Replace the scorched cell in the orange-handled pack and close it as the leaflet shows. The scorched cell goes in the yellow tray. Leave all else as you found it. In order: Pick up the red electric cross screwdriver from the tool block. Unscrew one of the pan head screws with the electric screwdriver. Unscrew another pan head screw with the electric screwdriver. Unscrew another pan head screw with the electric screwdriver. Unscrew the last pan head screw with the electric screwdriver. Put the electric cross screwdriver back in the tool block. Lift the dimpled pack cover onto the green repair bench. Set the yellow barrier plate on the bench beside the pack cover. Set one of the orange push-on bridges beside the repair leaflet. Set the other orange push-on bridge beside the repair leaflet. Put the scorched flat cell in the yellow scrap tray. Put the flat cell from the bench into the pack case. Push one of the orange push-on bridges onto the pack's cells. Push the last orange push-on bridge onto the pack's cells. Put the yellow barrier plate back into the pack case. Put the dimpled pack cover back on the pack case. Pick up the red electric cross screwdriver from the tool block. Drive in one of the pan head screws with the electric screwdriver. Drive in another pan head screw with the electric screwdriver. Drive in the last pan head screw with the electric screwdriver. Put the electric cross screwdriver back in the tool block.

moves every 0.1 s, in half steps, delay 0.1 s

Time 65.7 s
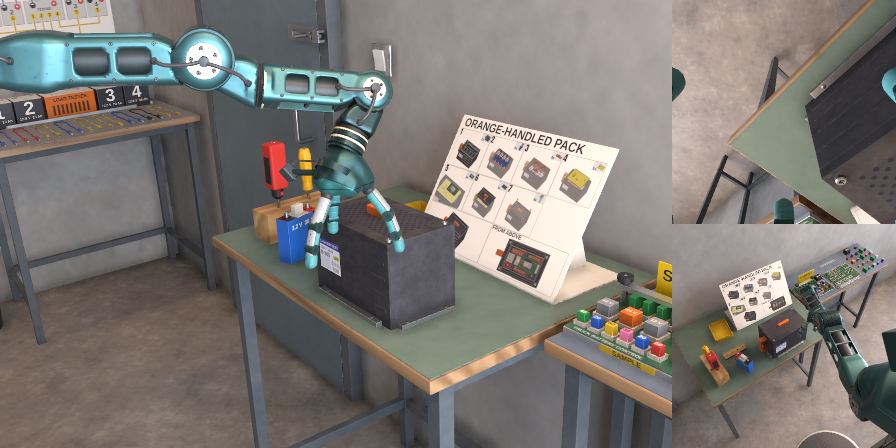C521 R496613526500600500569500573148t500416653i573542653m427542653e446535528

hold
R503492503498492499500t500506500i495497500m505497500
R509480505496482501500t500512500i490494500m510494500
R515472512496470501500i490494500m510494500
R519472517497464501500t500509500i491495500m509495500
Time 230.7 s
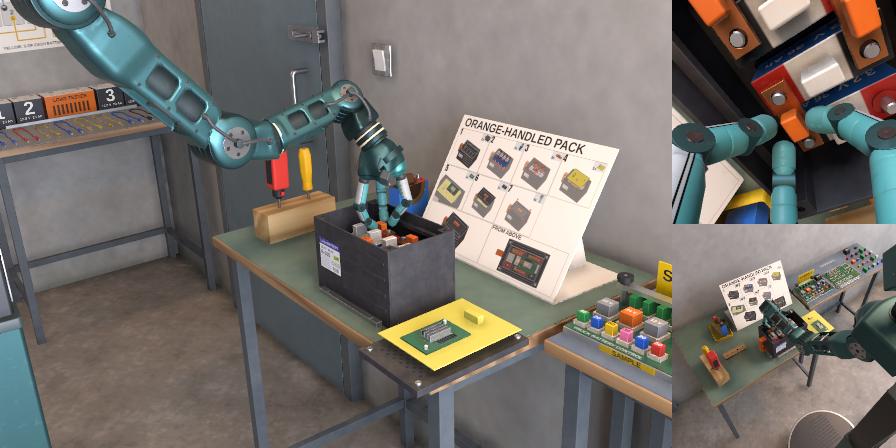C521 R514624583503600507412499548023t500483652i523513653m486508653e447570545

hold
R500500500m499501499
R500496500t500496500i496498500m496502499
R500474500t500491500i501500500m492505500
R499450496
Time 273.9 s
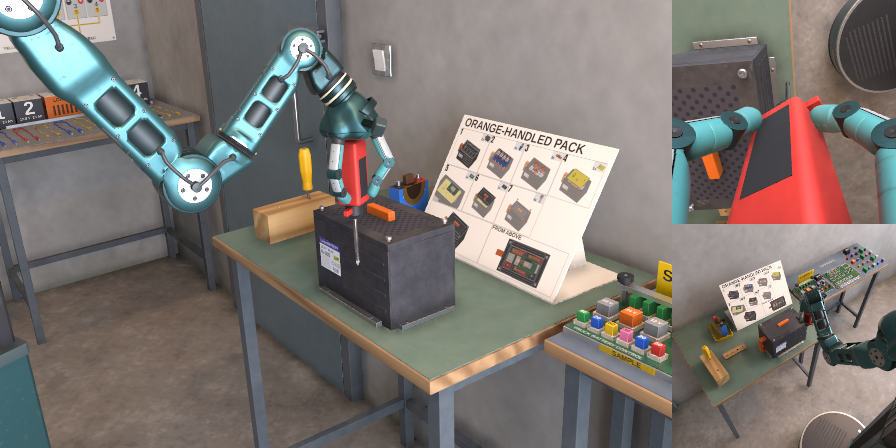C521 R500591537501600498400501503042t500473651i526515651m473516652e438577516

R569436507t499526487i461486477m540478472
R561478506499502502500t499526487i461486477m540478472
R539506503t499526487i461486477m540478472
Rt499526487i461486477m540478472
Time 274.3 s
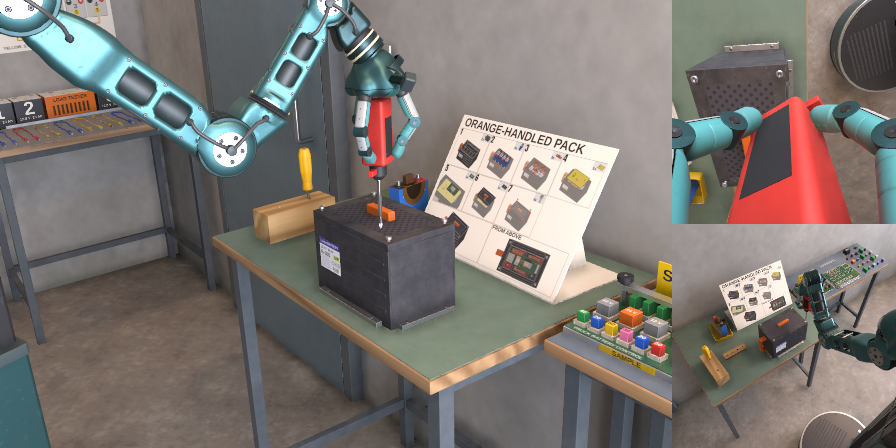C521 R513579538499600497400499502042t500473651i526515651m473516652e451565520

Rt499526487i461486477m540478472
Rt499526487i461486477m540478472
R500498500501500498500t499526487i461486477m540478472
Rt499526487i461486477m540478472
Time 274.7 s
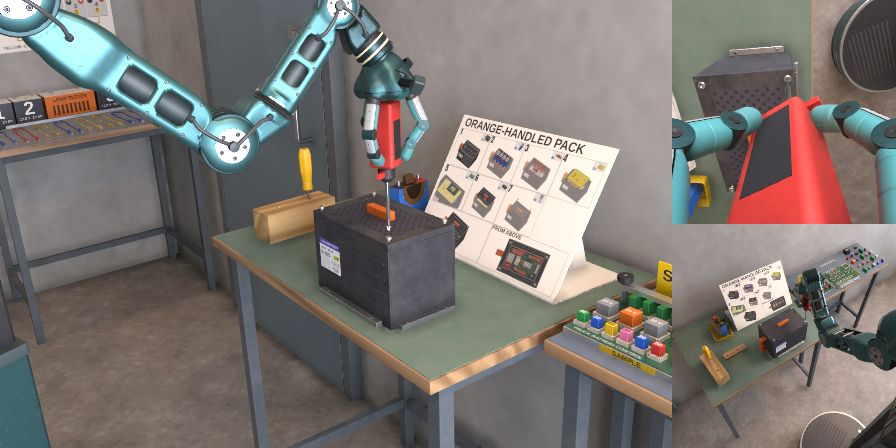C521 R514579538500600497400500502042t500473651i526515651m473516652e451565519

R500498500t499526488i461486477m540478472
R499498497502500501500t499526488i461486477m540478472
R498500493506502500500t499526488i461486478m540478472
R499502489506502500500t499526488i461486478m540478472
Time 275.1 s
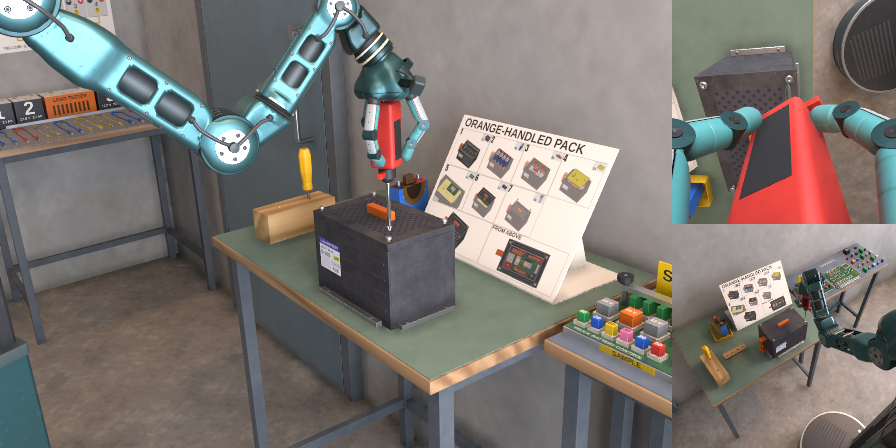C521 R515579538500600498400500502042t500473651i526515651m473516652e451565519

R498506493504500499500t499526487i461487477m540478471
R499508497t499526487i461487477m540478471
R500510500t499526488i461487478m540478472
R500510500t499526488i461487478m540478472
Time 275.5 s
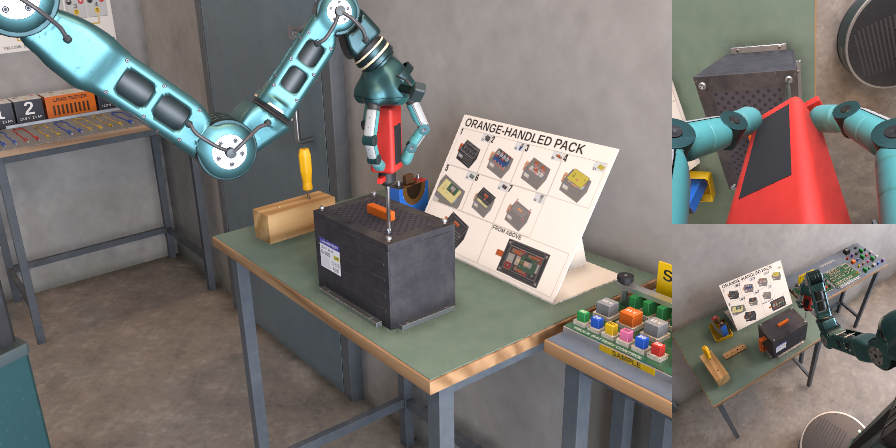C521 R514581537501600502400501503042t500473651i526515651m473516652e450567517

R498510499t499526488i461487478m540478472
R498512499t499526488i461487478m540478472
R498522499t499526488i461487478m540478472
R500526500t499526488i461487478m540478472
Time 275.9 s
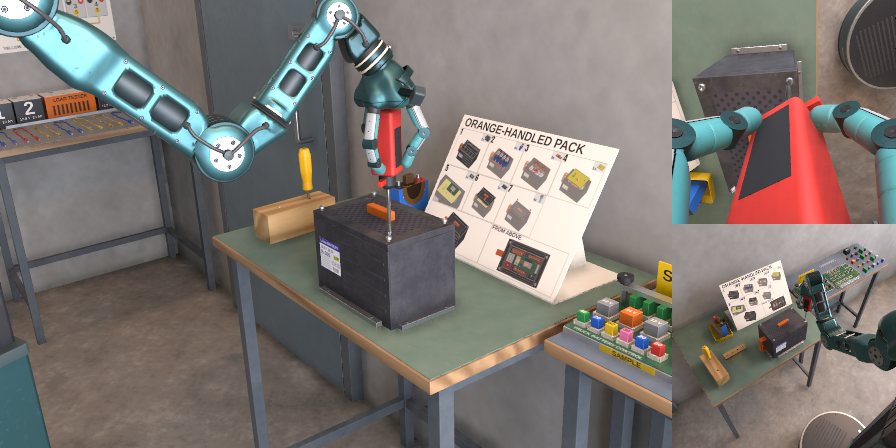C521 R514582537501600502400501503042t500473651i526515651m473516652e450567517

R500526500t499526488i461487478m540478472
Rt500530484i464479477m538478475
hold
hold
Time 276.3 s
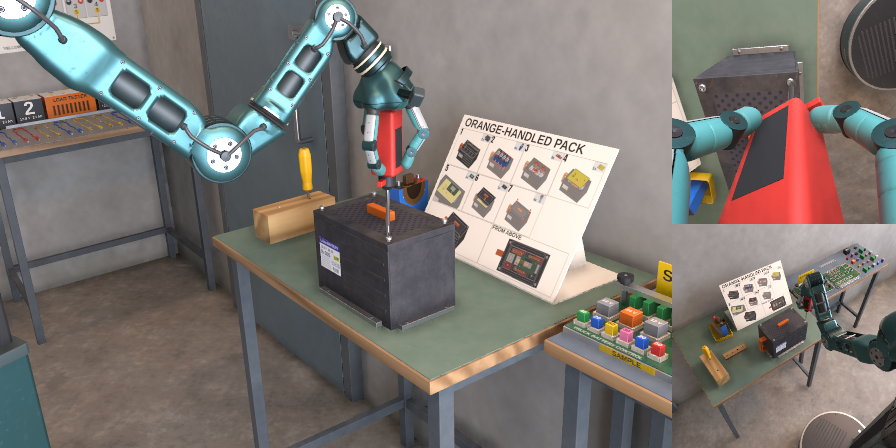C521 R514582537502600502400502503042t500473651i525515650m473516651e450567517

R500526500
hold
hold
hold
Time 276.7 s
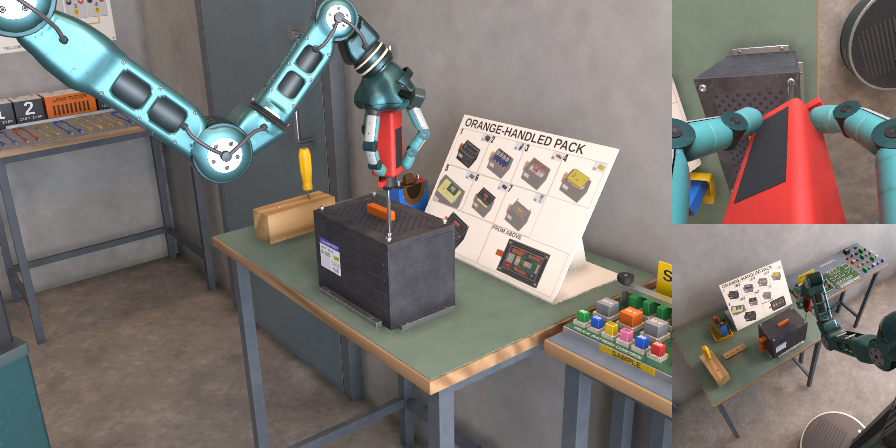C521 R514583537502600502400502503042t500473651i525515650m473516651e449568517

hold
hold
hold
R497524501
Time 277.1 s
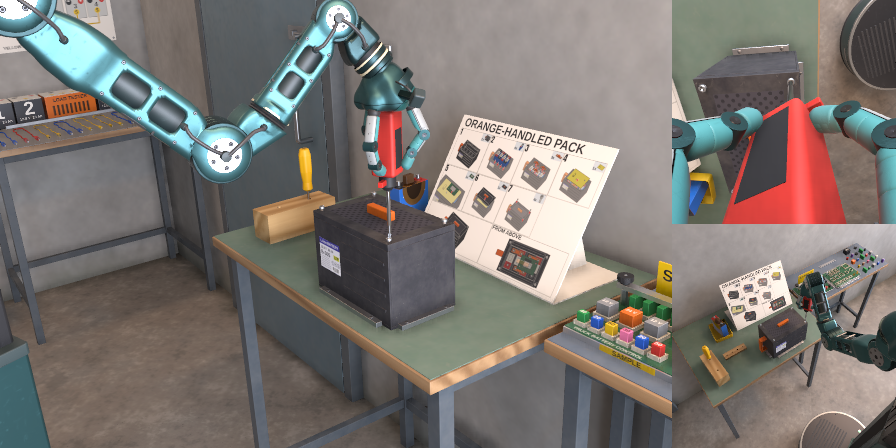C521 R515583537502600502400502503042t500473651i525515650m473516651e449568517

hold
R500524500
hold
hold
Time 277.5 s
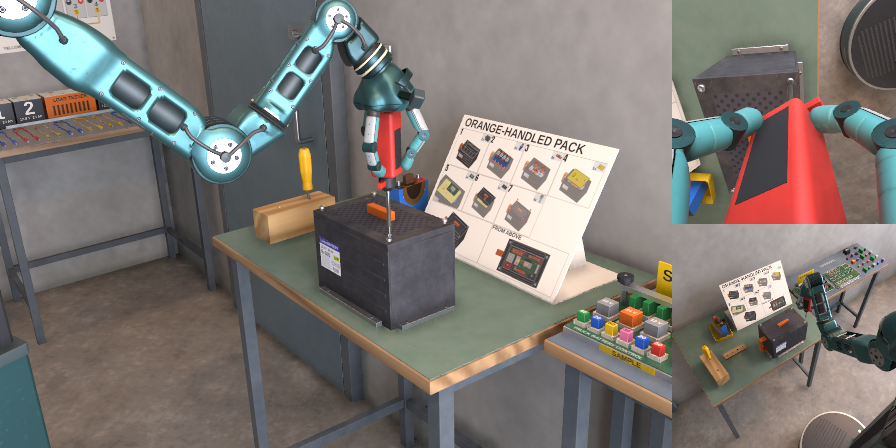C521 R514583537502600502400502503042t500473651i525515650m473516651e449568517

hold
hold
R500524500
hold
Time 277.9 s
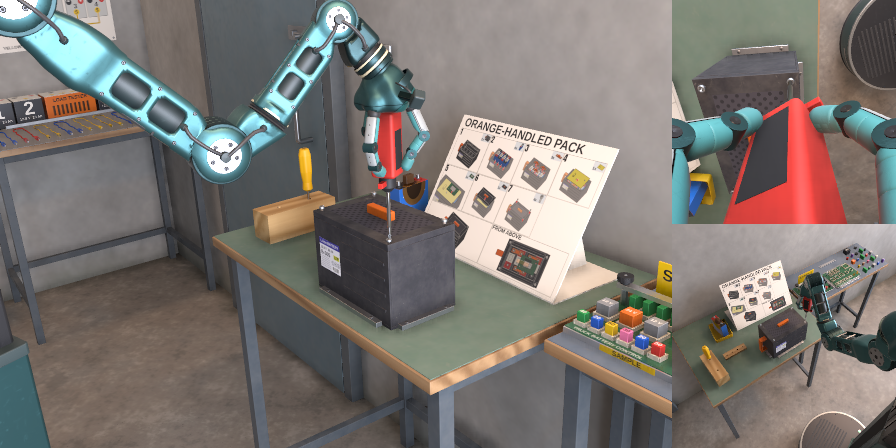C521 R514583537502600502400502503042t500473651i525515650m473516651e449568517

hold
hold
hold
R498524499
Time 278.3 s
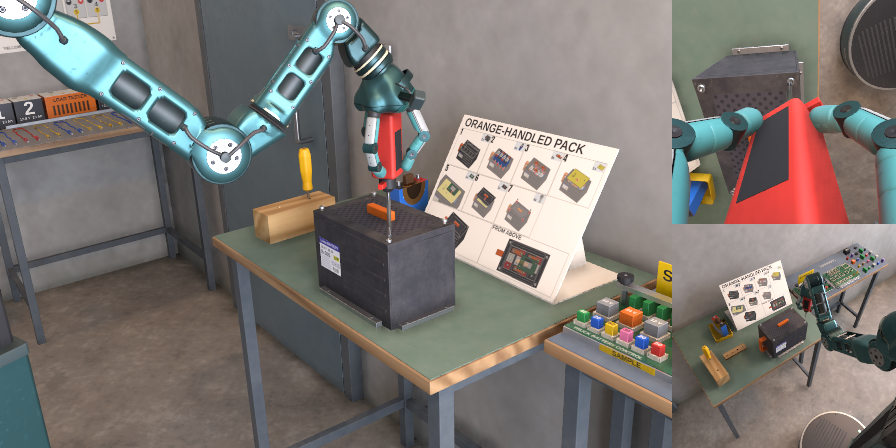C521 R515583537502600502400502503042t500473651i525515650m473516651e449568517

hold
hold
hold
hold
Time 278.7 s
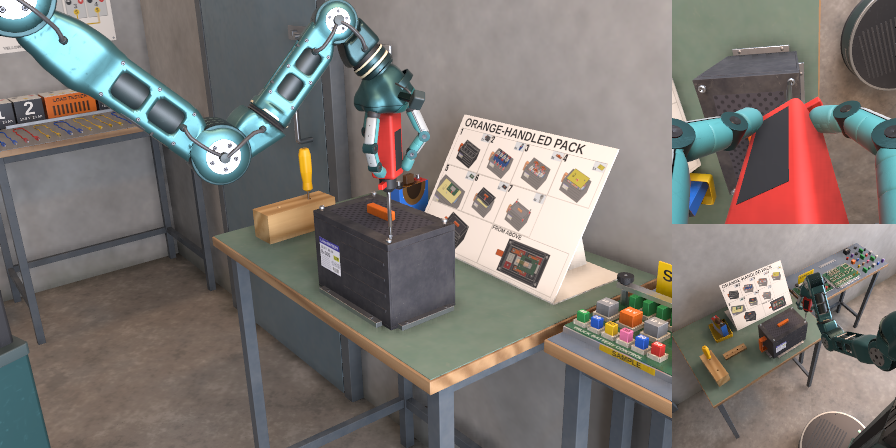C521 R515584537502600502400502503042t500473651i525515650m473516651e449568517

hold
hold
hold
hold
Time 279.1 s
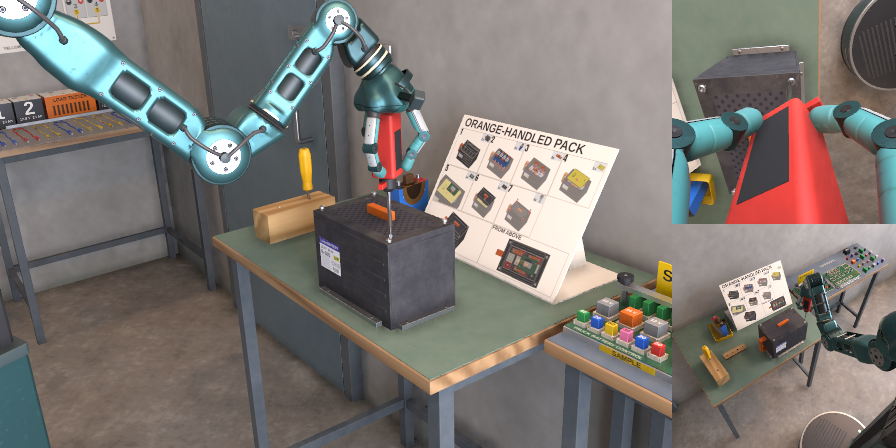C521 R515584537502600502400502503042t500473651i525515650m473516651e449568517

hold
hold
hold
hold
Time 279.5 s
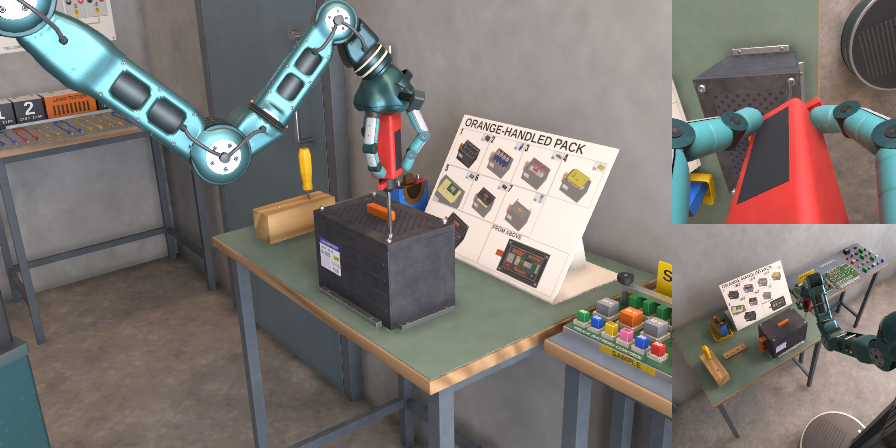C521 R515584537502600502400502503042t500473651i525515650m473516651e449568517

R498510499
R498498499
R502496501499494504500
R502496501499486502500
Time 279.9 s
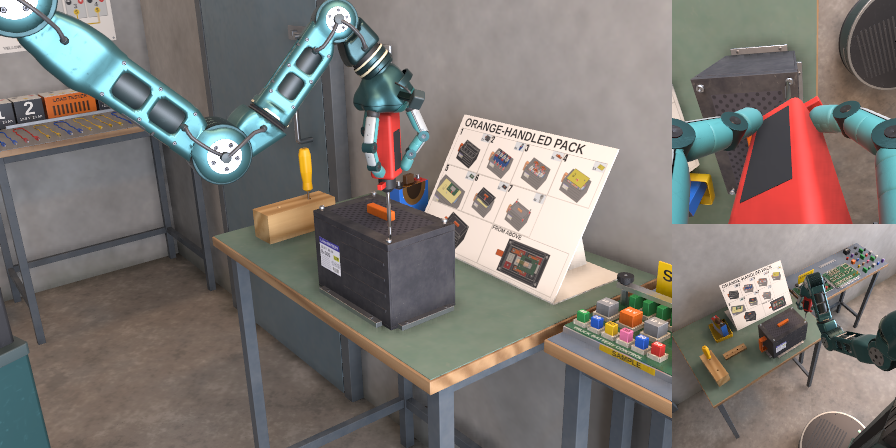C521 R514583537501600502400501503042t500473651i526515651m473516651e450568517

R498492499500484500500
R496490499501484498500
R497484501
R499480502500496500500
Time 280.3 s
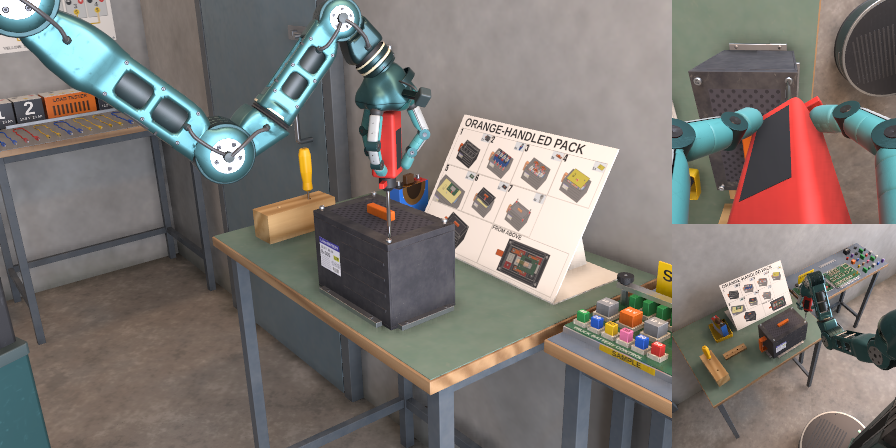C521 R514583537500600501400500493042t500473651i526515651m473516651e450568516

R501476503
R500478500
R498484499
hold
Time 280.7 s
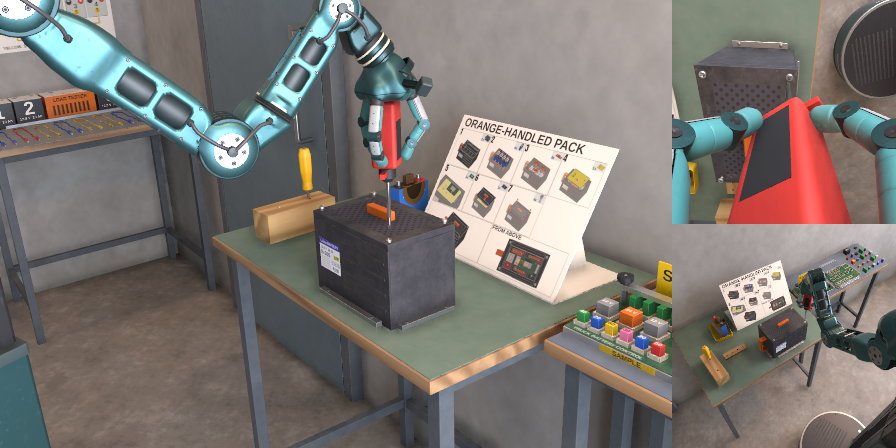C521 R515579537500600501400500491042t500473651i526515651m473516651e452566517

hold
hold
R500500500500504500500
R500502500500510500500
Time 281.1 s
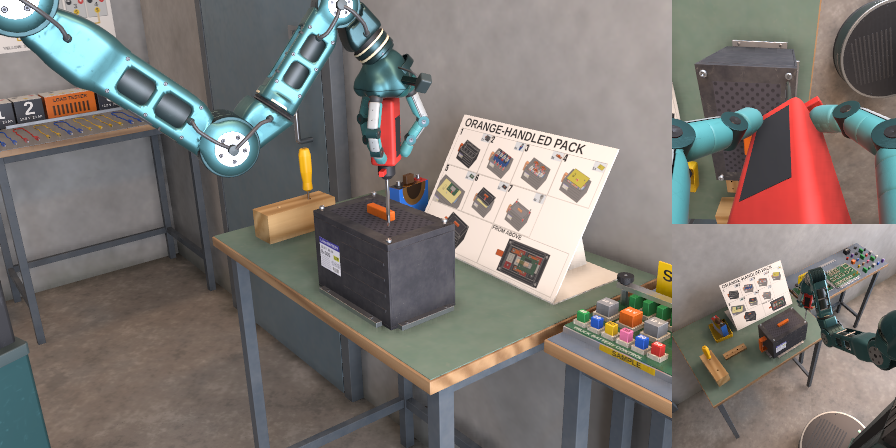C521 R514578537500600501400500491042t500473651i526515651m473516651e452565517

R498502499500512500500
R498502499500512500500
R498502499500510500500
R500502500500510500500
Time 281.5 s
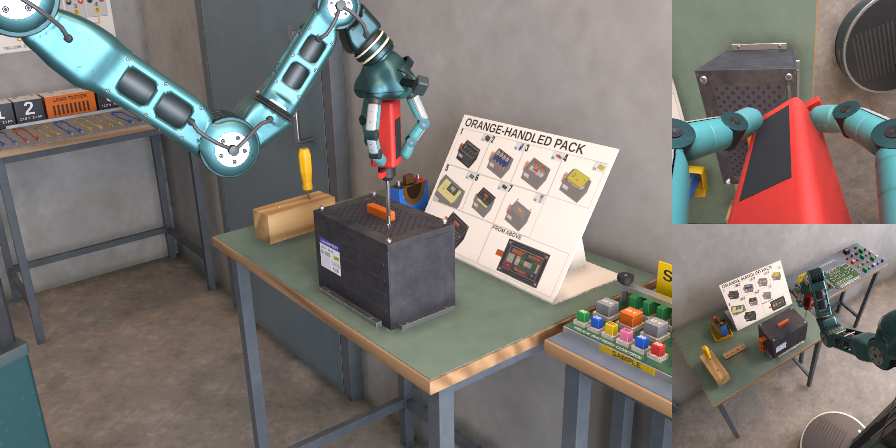C521 R514579537500600502400500500042t500473651i526515651m473516651e451566517

hold
Ri463479476m539478475
hold
hold
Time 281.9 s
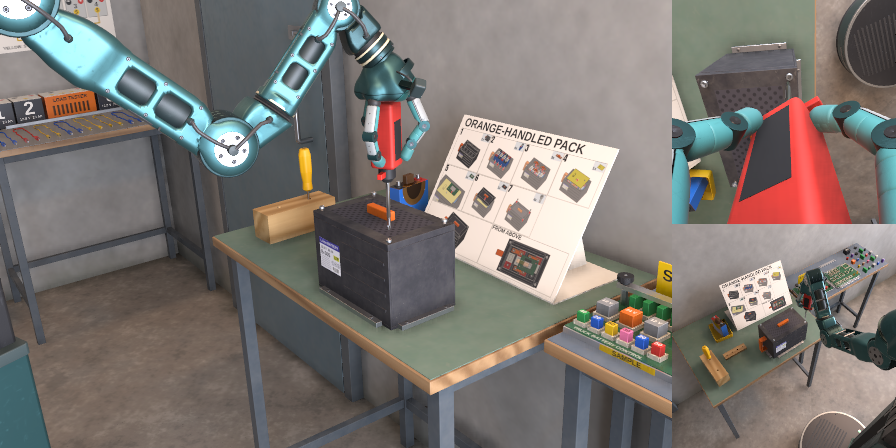C521 R515579537500600502400500503042t500473651i526515651m473516652e451566518

hold
hold
R499498497
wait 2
R498496499
hold
R498498499
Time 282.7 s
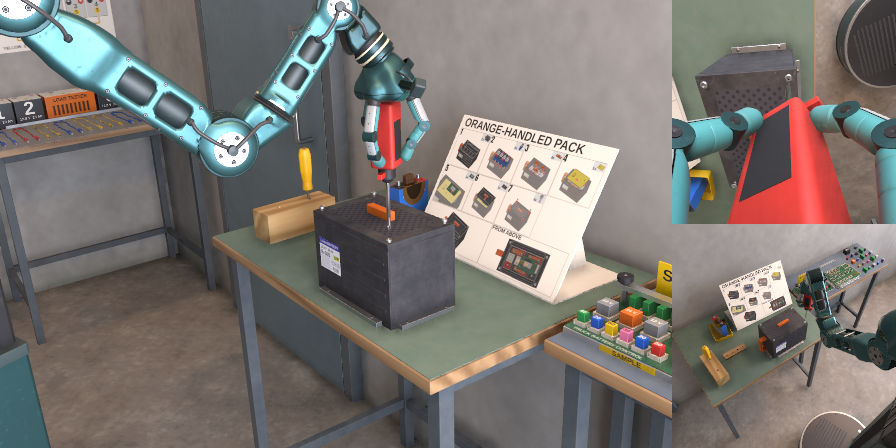C521 R514579537500600502400500503042t500473651i526515651m473516652e451566517

R498506499
R498512499
R498512499
R498510499
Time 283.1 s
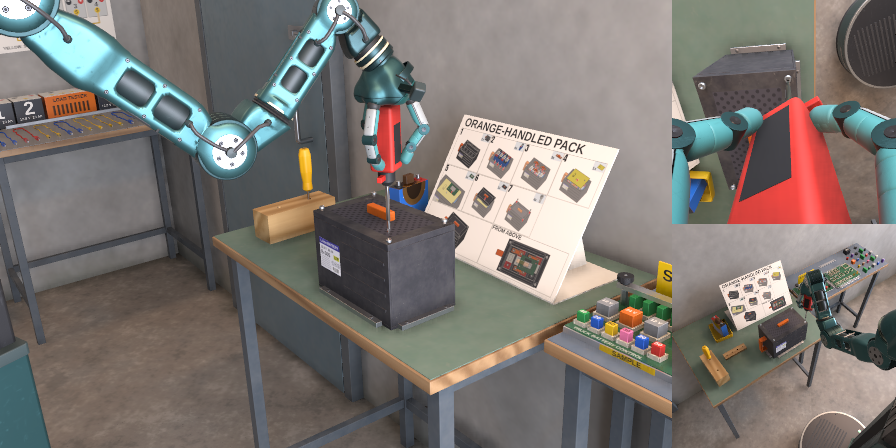C521 R514581537500600502400500503042t500473651i526515651m473516652e450567517

R498510499
R498512499
R500516500
R500518500
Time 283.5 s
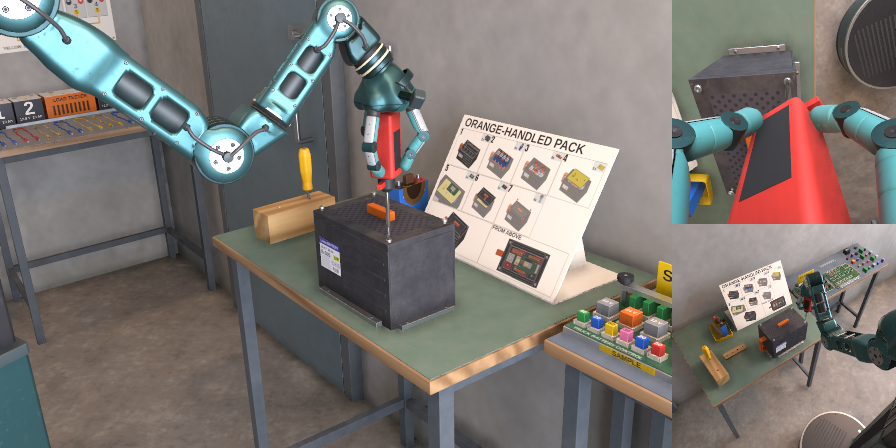C521 R514584536500600502400500503042t500473651i526515651m473516652e449568517

R498514499
hold
R500516500
hold
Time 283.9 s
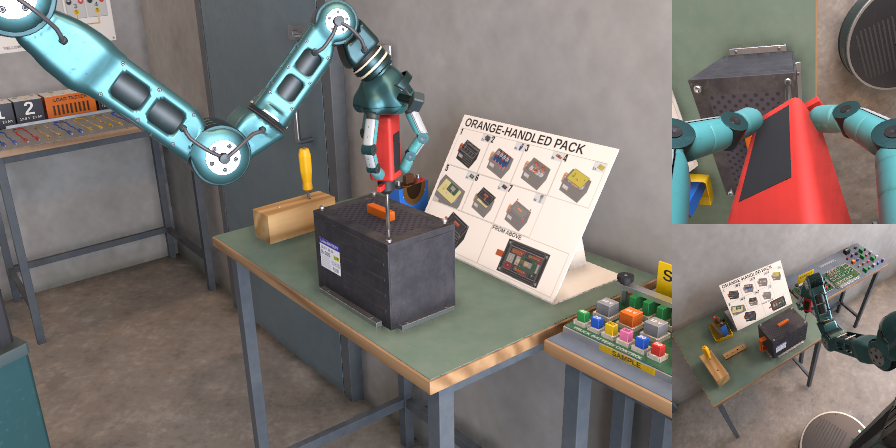C521 R514584536501600502400501503042t500474651i526515651m473516651e449568516

hold
hold
hold
hold
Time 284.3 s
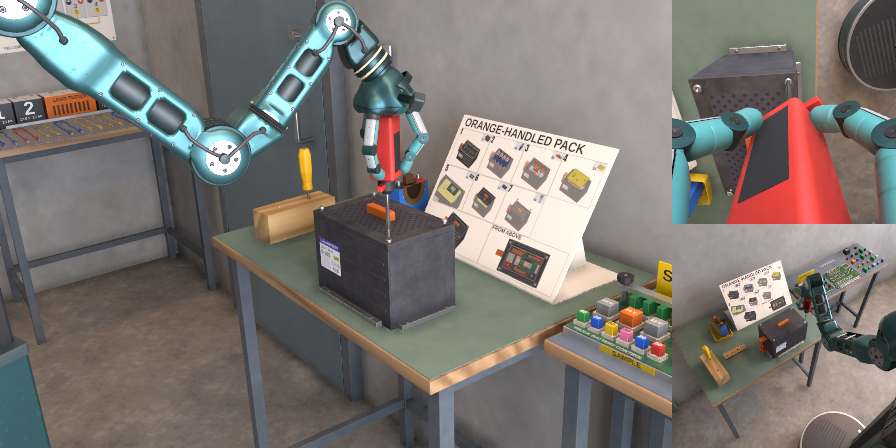C521 R514584537501600502400501502042t500474651i526515651m473516651e449568516

hold
R502516501
hold
hold
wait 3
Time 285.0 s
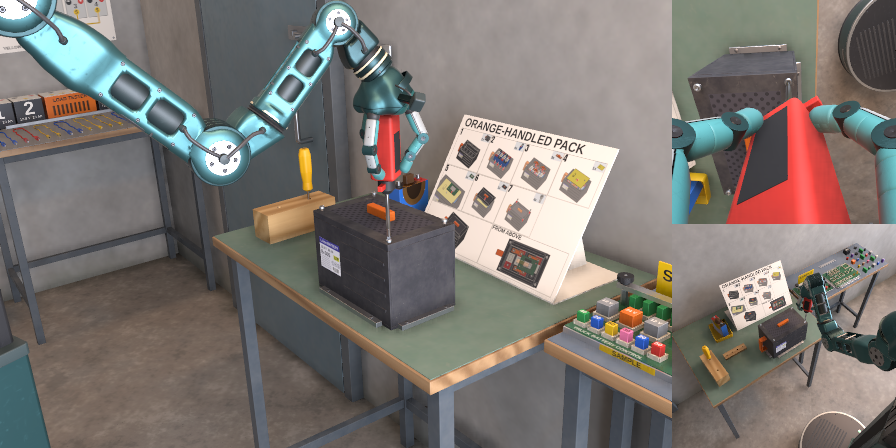C521 R514584537501600502400501501041t500474651i525515651m473516651e449568516

R500518500
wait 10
Rt500528486i463479475m539478475
hold
hold
R501506498
R501496498
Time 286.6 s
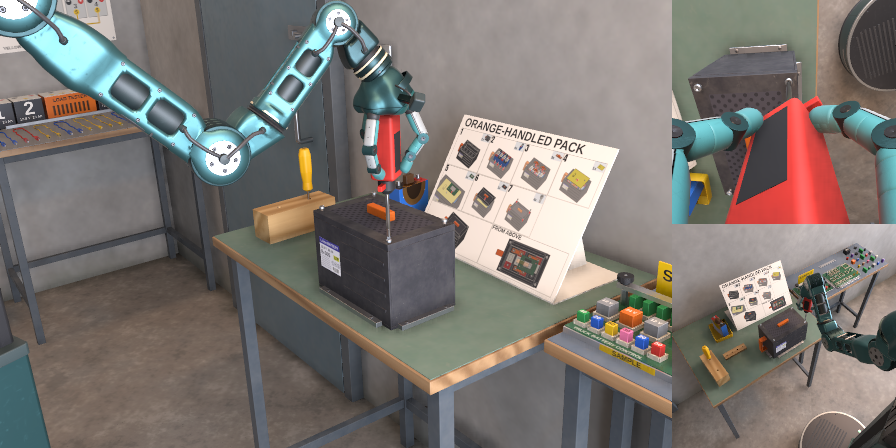C521 R514584537501600502400501501041t500474651i525515651m472516651e449568516

R500494500499496502500
R500494500500490500500
R498492499500486500500
R498490499498486499500
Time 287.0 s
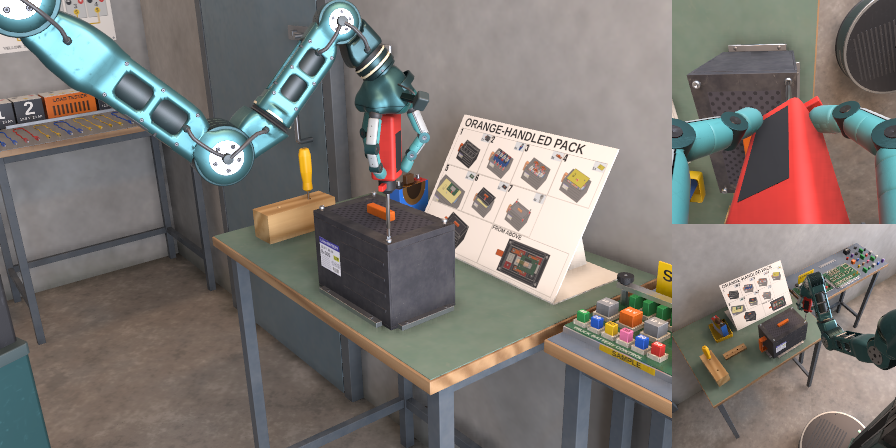C521 R514584537500600502400500496042t500473651i525515651m472516652e449568516

R498484499
R500478500500498500500
R500476500
R500476500
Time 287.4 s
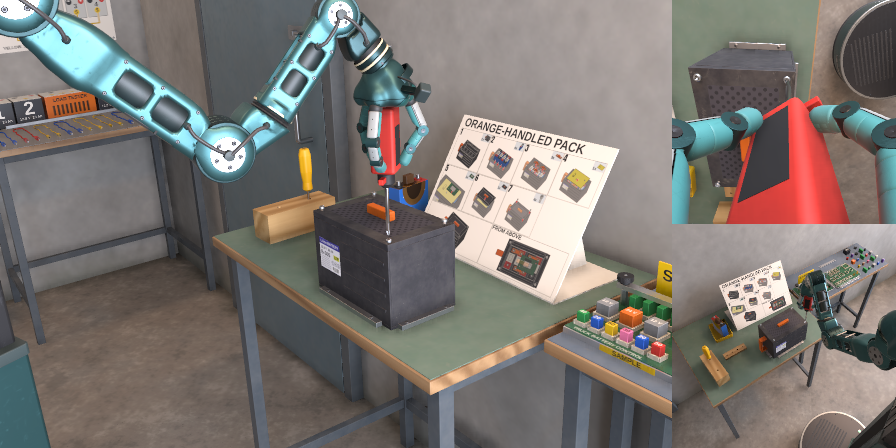C521 R514581537500600501400500491042t500473651i525515651m472516652e450567516

R498484499
hold
hold
hold
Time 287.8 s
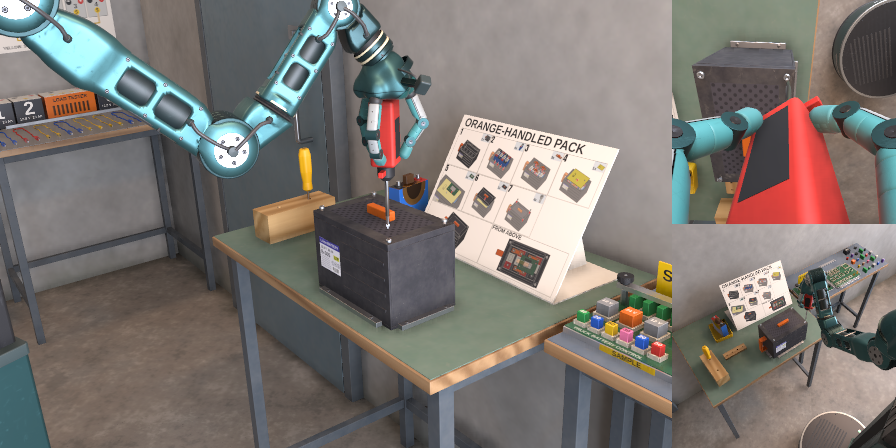C521 R514578537500600501400500491042t500473651i525515651m472516652e452566517

hold
hold
R523498514500502500500
R546498531500506500500
R566496546500508500500
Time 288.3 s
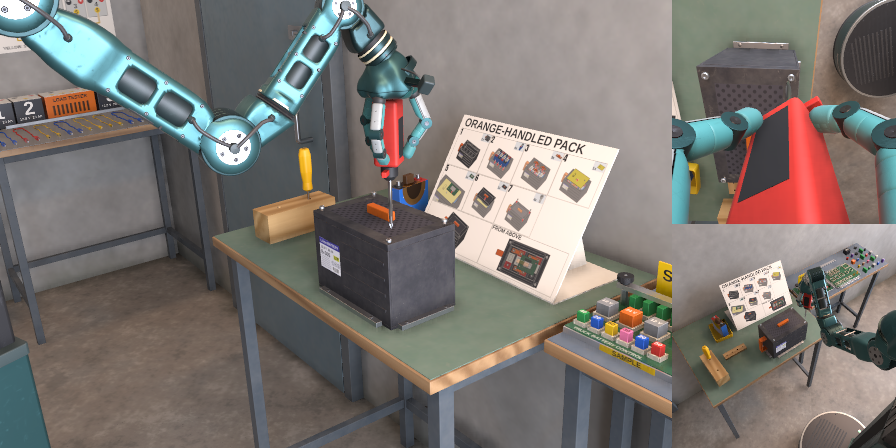C521 R518578539500600501400500493042t500473651i525515651m472516652e454563518

R577496554500510500500
R582496556501510498500
R577496552501510498500
R558500541501508498500
